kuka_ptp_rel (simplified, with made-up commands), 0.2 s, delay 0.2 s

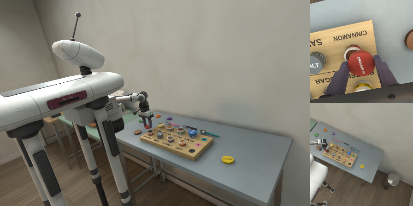R joints -82 96 81 140 -101 -92 -59, 544 59 103, 0 0 -100, 0 100 0, 46. Torso joints 668. Base. Camera -228 -841 649, 67 68 -31, 67 -73 -16

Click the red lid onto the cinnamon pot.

PTP_REL {A1 0.31, A2 -0.06, A3 0.25, A4 0.13, A5 0.23, A6 0.13, A7 -0.40}
GRIP(35.1)
